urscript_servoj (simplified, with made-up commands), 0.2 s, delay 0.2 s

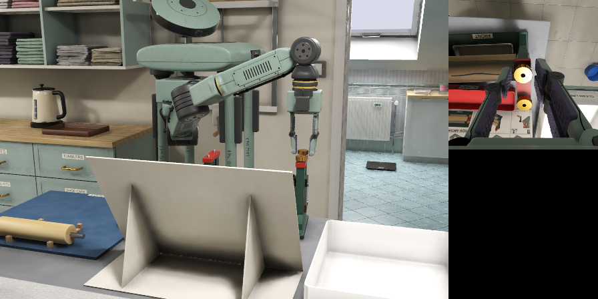R joints -23 112 -75 62 -77 112 -93, 547 492 1076, 0 0 -100, -6 100 0, 34. Torso joints 618. Base. Camera 1814 730 1358, -92 -33 -22, -34 94 -1
servoj([-0.4025, 1.9477, -1.3124, 1.0885, -1.3397, 1.9612, -1.6209])
rq_move(183)
set_torso([0.618])
set_base([0.000, 0.000, 0.0000])

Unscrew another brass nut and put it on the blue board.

servoj([-0.3914, 1.9856, -1.3742, 1.0896, -1.2764, 1.9200, -0.6935])
set_base([0.000, 0.000, 0.0001])
